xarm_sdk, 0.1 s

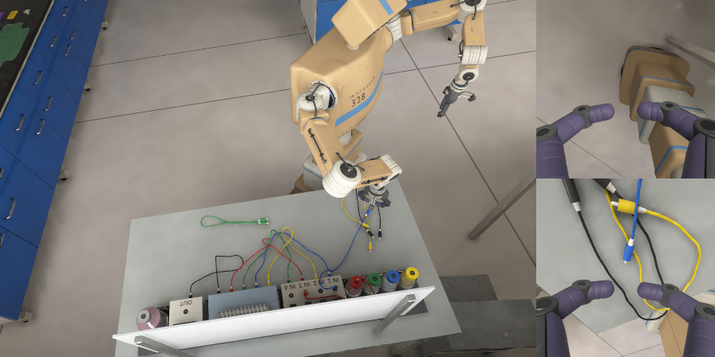R 323 -242 82, -3 11 -99, -97 -23 1, 22, tips 0 -19 130, 0 19 130. L 337 294 172, -13 -3 -99, 24 -97 0, 21, tips 0 19 130, 0 -19 131. Base. Camera 511 -970 1312, -41 38 -83, 77 64 -9
right.set_servo_cartesian([323.5, -242.4, 82.0, 179.6, 6.5, -76.5])
right.set_gripper_position(148)
right.move_thumb(0.0, -19.4, 130.3)
right.move_index(0.0, 19.2, 130.3)
left.set_servo_cartesian([337.1, 294.2, 171.5, 179.9, 7.7, 13.8])
left.set_gripper_position(144)
left.move_thumb(0.0, 19.4, 130.2)
left.move_index(0.0, -18.6, 130.6)
base.move(0.0, 0.0, 0.0)

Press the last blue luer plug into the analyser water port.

right.set_servo_cartesian([321.5, -250.4, 52.5, 179.6, 0.5, -83.1])
right.move_thumb(0.0, -19.3, 130.3)
right.move_index(0.0, 19.7, 130.2)
left.set_servo_cartesian([337.0, 294.2, 171.6, 179.9, 7.7, 13.8])
left.set_gripper_position(145)
left.move_thumb(0.0, 19.6, 130.3)
left.move_index(0.0, -18.9, 130.8)
